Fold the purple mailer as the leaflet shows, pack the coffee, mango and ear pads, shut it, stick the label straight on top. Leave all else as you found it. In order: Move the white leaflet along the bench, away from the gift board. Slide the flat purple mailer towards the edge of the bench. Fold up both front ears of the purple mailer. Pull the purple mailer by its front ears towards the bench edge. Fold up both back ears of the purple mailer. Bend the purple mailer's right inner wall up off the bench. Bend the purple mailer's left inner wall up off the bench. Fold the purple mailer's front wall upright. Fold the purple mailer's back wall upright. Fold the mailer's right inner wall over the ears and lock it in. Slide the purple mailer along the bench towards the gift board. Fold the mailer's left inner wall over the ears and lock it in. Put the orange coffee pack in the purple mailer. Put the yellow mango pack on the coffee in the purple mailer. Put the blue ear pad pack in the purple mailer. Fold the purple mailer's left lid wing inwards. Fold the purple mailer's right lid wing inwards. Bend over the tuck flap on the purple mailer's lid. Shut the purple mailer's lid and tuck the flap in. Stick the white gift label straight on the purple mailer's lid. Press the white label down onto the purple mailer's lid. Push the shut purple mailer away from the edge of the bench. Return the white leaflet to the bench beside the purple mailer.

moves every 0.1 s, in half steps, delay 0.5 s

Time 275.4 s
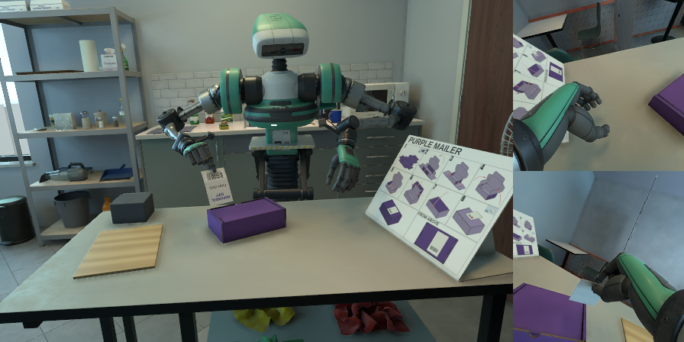C515 R465563507549569447519432429000t515542624i517552625m506545563r489543556l478541551e403536626 L560582514458591495479495598046t515483624i521422626m504423625r488422621l473421609e643537592

R530502493500502500500
Rt502509497i501489495
Rt501505499i499493497
Rt501503499i499495498r500500501
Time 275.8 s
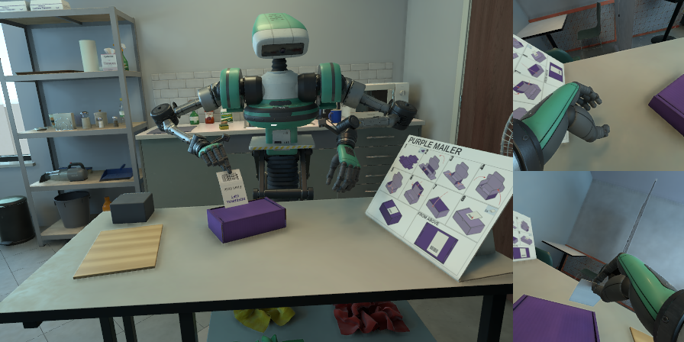C515 R478563502547568443517430431000t515542624i517552625m506545563r489543556l478541551e400530613 L560581514458591495479495598046t515483624i521422626m504423625r488422621l473421609e643537592

Rm500499501l500500501
R502500499r500499501
Rm500499502
hold
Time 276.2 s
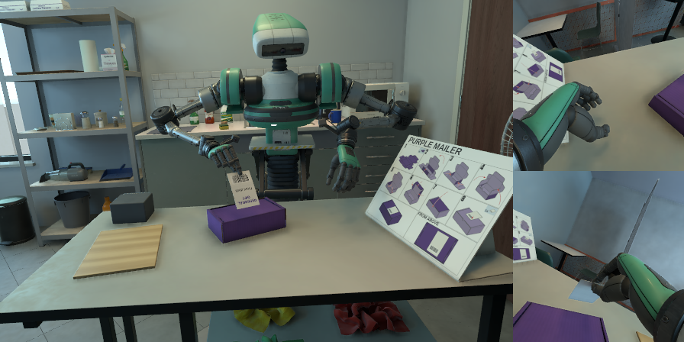C515 R484564501546568443516430430000t516542624i517552625m506545563r489543556l478541551e402532607 L560582514458591496479495598046t515483624i521422626m504423625r488422621l473421609e643537592

hold
hold
R498498501
R496498501
